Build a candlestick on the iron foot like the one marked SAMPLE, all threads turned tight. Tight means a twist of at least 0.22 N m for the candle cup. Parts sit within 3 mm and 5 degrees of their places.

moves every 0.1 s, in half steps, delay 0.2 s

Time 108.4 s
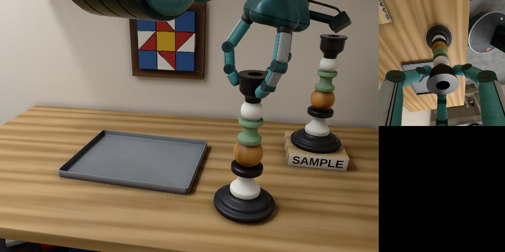C524 R531539385479598503421485441044t500470652i527515652m474515652e492496321

R497500497500610500500
R494498498500610500500
R494498498500610500500
R494500501499610502500
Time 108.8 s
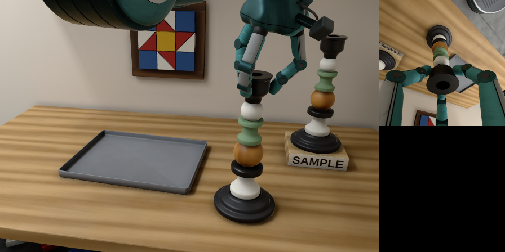C524 R531539385488598517402485514044t500470652i527515652m474515652e488498322

R494498501499604502500
R494498501500596500500
R494498501500576500500
R497498500500542500500
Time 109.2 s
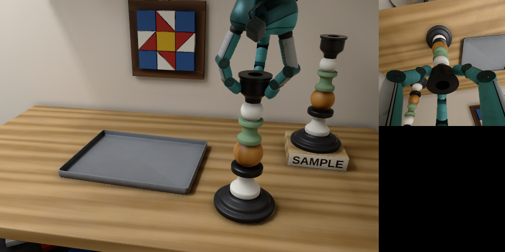C524 R531539385503598521439485578044t500470652i527515652m474515652e487489328

R497498500
hold
hold
R497498500502496501500t500506498i492496498m508495497
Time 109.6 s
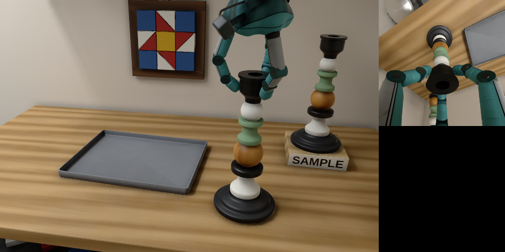C524 R531539385509598519462486591044t500470652i527515652m474515652e487479332

R497498500502488501500t500501500i499499500m501499500
R499500502502456501500t500499500i501500500m499500500
R500500500500420500500t500499500i501501500m499501500
R502500501500400500500t500499500i502501500m499501500
R503500500500394500500t500498500i503502500m498501500
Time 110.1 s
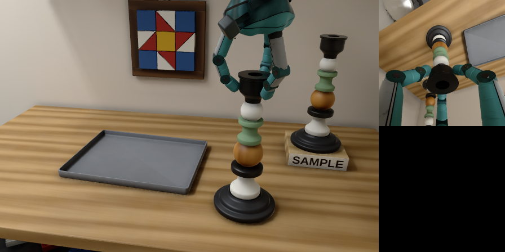C524 R530539385505598520451485586046t500468653i527516652m473516653e487484330

R503500503500390500500i502501499m499501499
R504502501501390498500t500499499
R504500501501392498500
R503500500500392500500m499501500
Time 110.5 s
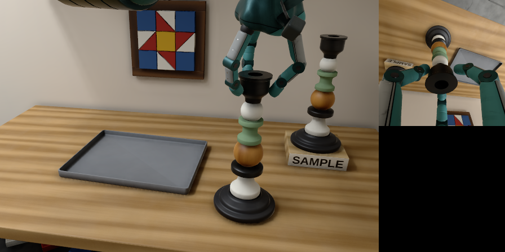C524 R530539385490598518406485529052t500465653i530517652m471517653e487496324

R502500501500390500500i500500501
R503500503502394501500i501500501
R503500503503426500500t500500501
hold
